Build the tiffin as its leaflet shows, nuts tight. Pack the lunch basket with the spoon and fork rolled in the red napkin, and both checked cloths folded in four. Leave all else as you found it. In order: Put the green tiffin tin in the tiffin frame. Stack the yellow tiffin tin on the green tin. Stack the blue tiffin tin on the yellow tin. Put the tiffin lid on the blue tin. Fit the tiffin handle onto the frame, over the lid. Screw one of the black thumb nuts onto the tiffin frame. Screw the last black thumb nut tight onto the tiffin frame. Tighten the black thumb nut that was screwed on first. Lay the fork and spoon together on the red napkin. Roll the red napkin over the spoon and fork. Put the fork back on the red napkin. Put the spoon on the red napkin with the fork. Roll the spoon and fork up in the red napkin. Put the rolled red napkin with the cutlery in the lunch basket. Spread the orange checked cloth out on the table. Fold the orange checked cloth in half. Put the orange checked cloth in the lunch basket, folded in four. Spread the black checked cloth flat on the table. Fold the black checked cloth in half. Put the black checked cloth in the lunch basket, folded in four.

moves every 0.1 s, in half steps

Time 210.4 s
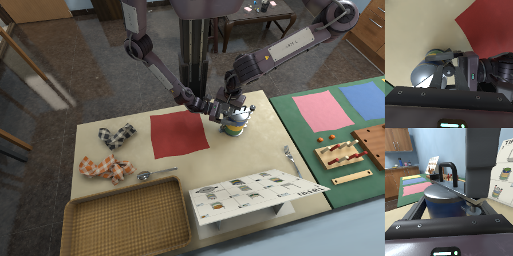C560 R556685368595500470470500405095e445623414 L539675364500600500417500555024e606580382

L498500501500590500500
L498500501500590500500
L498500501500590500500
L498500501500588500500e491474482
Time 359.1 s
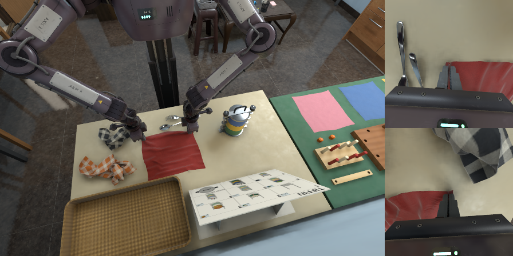C560 R439713351511599502477501597001e377591354 L497713361493600498524500403011e557597384

R501498502503500492500e483506511 L499498516502500495500
R501498502501500493500 L498496519502500495500
R501498502501500493500e484508512 L498494519500500496500
R501498502503500492500 L498492519500500496500
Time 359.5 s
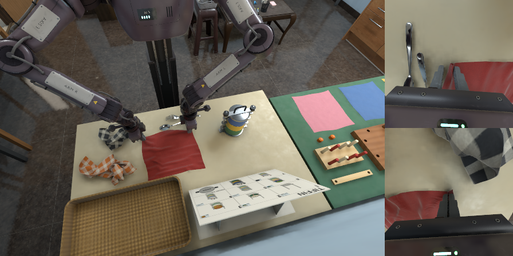C560 R439713351517598504477501597001e372592357 L496712365496600499524500403022e555597383

R499498503503500492500 L499484521
R500498500500500491500 L498470519500500496500
R501498502500500491500 L499466516502484495497e499484494
R502498504501500493500 L496474515502458499497
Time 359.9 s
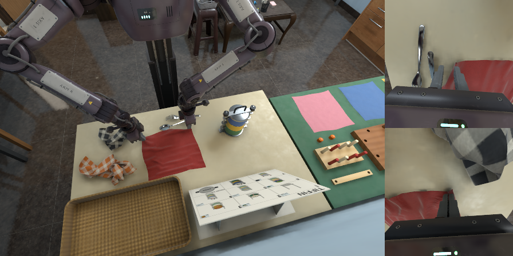C560 R439712351524597505476501597001e369592359 L496707369500600499528500404022e555594382

R501498502501500493500 L496482515501438502500
R501498502503500492500 L500484513500432500500
R501498502503500492500 L499482512500432500500
R501498502501500493500 L500482513500432500500
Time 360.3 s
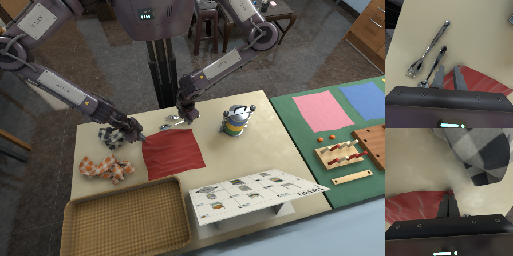C560 R439712351530595507476500597001e367592360 L495703371500600500571500429019e559597385

R499498503501500493500 L498482514500432500500
R501498502501500493500 L497484513500432500500
R501498502501500493500 L497488513500434500500
R501498502503500492500 L498494514500434500500
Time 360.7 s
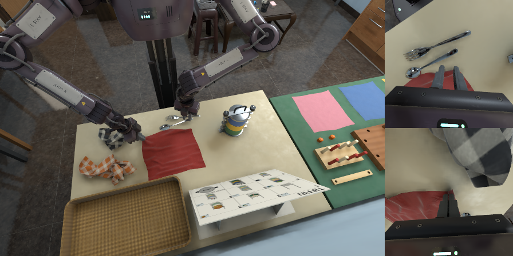C560 R439712351535593508476501597001e365592362 L494700374500600500596500474019e561601388

R501498502503500492500 L498498514500432500500
R501498502501500493500 L497500517500432500500e503516510
R501498502501500493500 L497498517500432500500e502514508
R501500502503500492500 L497498517500432500500
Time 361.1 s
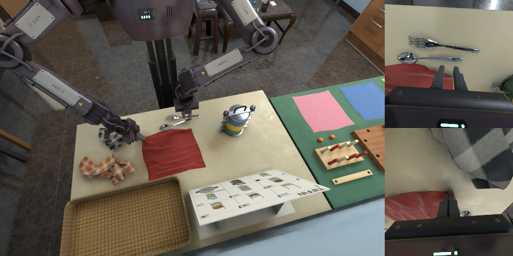C560 R439712351540591509476501597001e364592363 L494699377500600500597500525019e562605391

R501498502503500492500 L496500515500432500500
R501498502501500493500 L496500515500432500500
R501498502501500493500 L498502514500434500500
R501498502501500493500 L499508516500436500500
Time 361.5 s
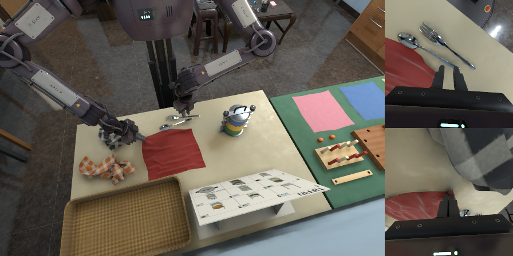C560 R439712351545588511476500597001e362593364 L493700380500600500571500570019e562609394

R501498502501500493500 L498510514500438500500
R502498504503500492500 L496512515500440500500
R502498504503500492500 L496512515500440500500
R501498502500500491500 L498512514500440500500
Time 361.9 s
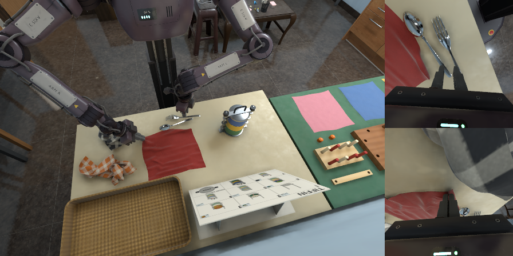C560 R439712351551585512476500597001e361593365 L492702383500600500532500595019e562614398

R500498500500500491500 L498510514500438500500
R501498502501500493500 L496510515500438500500
R504498503502500495500 L497508513500454500500e498510510
L501504506498478501500e501500502
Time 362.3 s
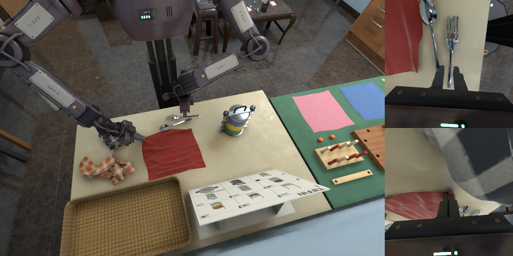C560 R439712351555582513476501597001e361594366 L491705385500600500489500599019e561618401

hold
hold
hold
L498512505
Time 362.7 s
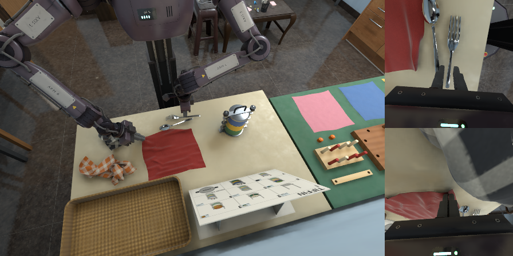C560 R439712351556582513476501597001e361594366 L491705385500600500487500599019e562618401

L496526506
L496530506502500499500
L496528504
L497522504
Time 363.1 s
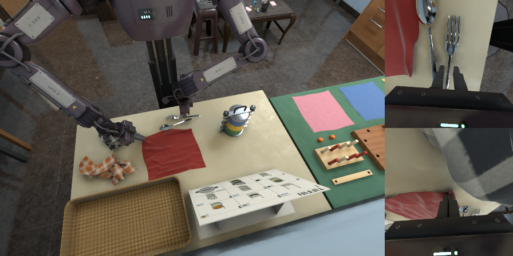C560 R439712351556582513476501597001e361594366 L490711386500600501487499599019e560620402

L499514503
L502510504
L502508504
L501504502
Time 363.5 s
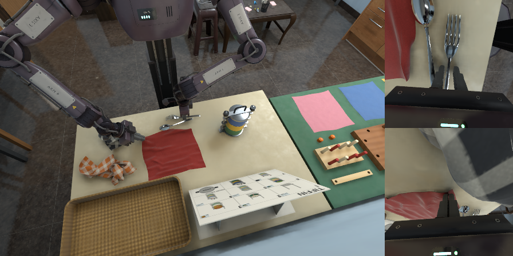C560 R439712351556582513476501597001e361594366 L490714386500600500487500599019e559621402

hold
hold
hold
L501500502500500500481
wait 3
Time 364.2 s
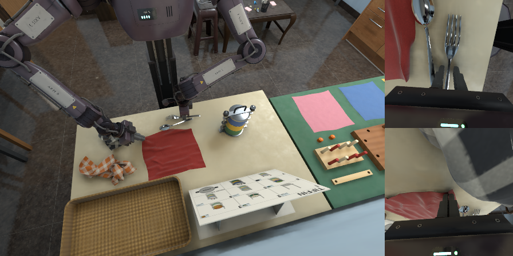C560 R439712351556582513476501597001e361594366 L490714386500600501486499599019e559621402

hold
hold
hold
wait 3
L504488503
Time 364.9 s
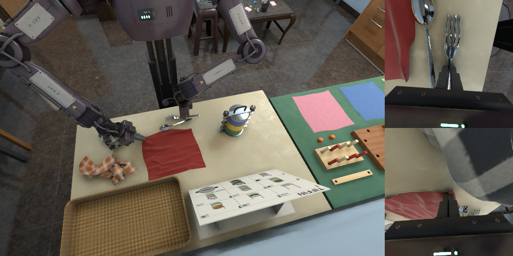C560 R439712351556582513476501597001e361594366 L490714386500600501487499599007e559621402

L504476503498500501500
L501472502
L501474502
L503474501
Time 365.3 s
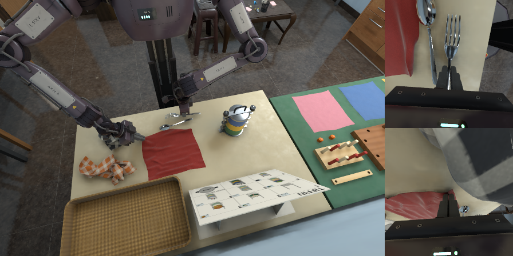C560 R439712351556582513476501597001e361594366 L490709386500600500486500599007e560620402

L501476497
L492484479500498500500
L483492461e476486465
L481496453500496500500e472478456
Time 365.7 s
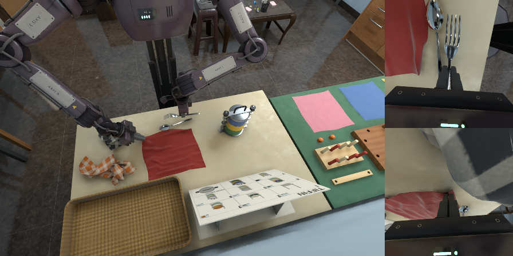C560 R439712351556582513476501597001e361594366 L488706381500600500486500599007e558618398

L481496452500496500500e471482463
L481496452500496500500
L482496451
L481496452498496501500
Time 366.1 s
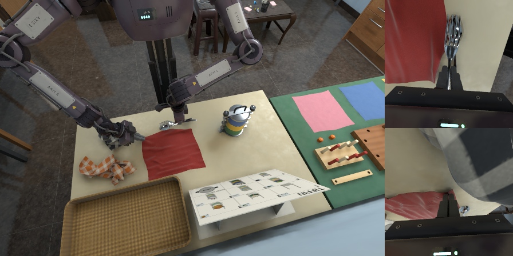C560 R439712351556582513476501597001e361594366 L484705370500600500483500599007e551615391

L481496452
L482496451500496500500
L482496451
L481496453498498501500
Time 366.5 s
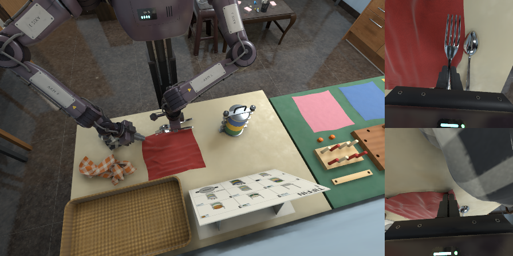C560 R439712351556582513476501597001e361594366 L479705358500600500480500598007e544614387

L482496455498496501500
L488502466
L492510479
L493514486498498501500
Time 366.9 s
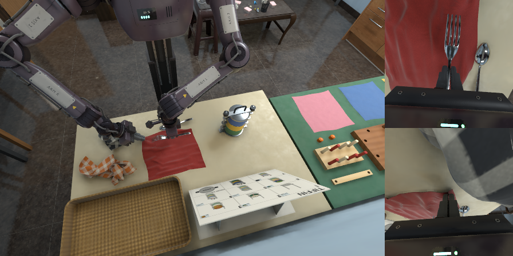C560 R439712351556582513476501597001e361594366 L476706350500600500479500598007e538613384

L496514487
L495512485
L493512486500498500500
hold
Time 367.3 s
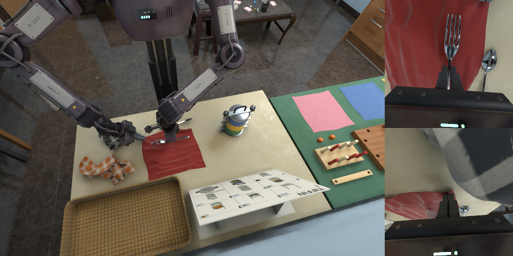C560 R439712351556582513476501597001e361594366 L474709347500600500477500597007e534614383

L500500500
hold
hold
hold
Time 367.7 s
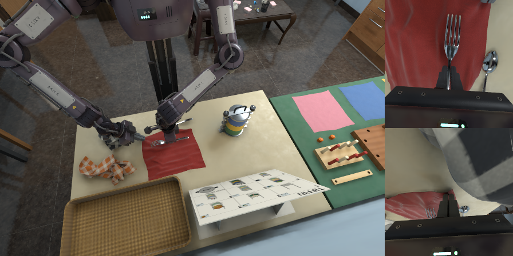C560 R439712351556582513476501597001e361594366 L474709346500600500477500597007e534614383

L501502502
L501508502
L502510504
L502508504
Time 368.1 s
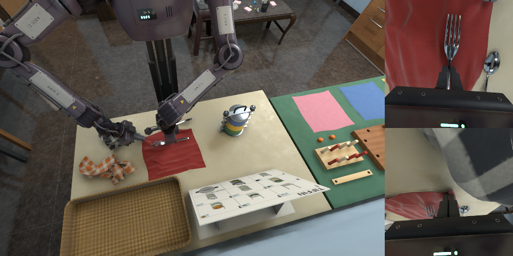C560 R439712351556582513476501597001e361594366 L474711346500600500477500597007e533614384

L502508504
L499508503
L499508503
L501508502
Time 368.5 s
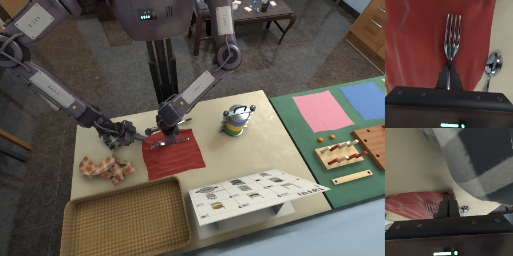C560 R439712351556582513476501597001e361594366 L474713346500600500477500597007e532615384

hold
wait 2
L502498504500500500513
hold
hold
